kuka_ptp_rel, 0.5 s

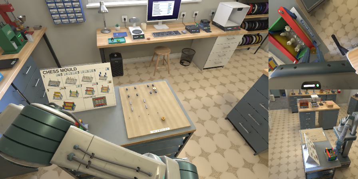R joints -77 48 -23 84 21 52 165, 339 523 101, 0 0 -100, -88 47 0, 22. Torso joints 593. Base. Camera 4 139 747, 70 -10 -71, -15 -99 0

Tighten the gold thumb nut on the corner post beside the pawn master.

PTP_REL {A1 1.85, A2 -0.54, A3 3.01, A4 0.13, A5 -2.68, A6 -0.74, A7 -10.45}
GRIP(34.7)
